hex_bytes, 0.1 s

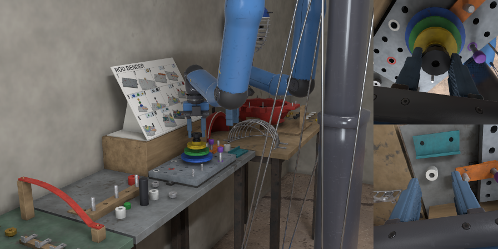R 182 409 1737, 0 100 0, -51 0 -86, 46. L 27 409 1550, 1 100 0, 100 -1 2, 40. Base. Camera 546, -1 23 97, 100 2 0

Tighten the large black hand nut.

80080080080080080082C800800800800800800FEB800800800
